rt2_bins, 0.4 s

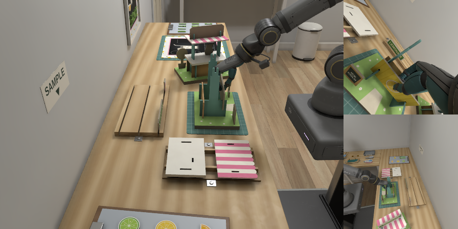R 438 0 915, 5 -10 -99, 100 -3 5, 0, tips 13 33 105, 17 45 105, 4 45 105. Base. Camera 609 879 1385, 0 -84 -55, -100 1 -1

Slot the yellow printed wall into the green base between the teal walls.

0 128 128 122 128 128 128 255 128 128 128 128 128 128 128 128 128 128 128 128
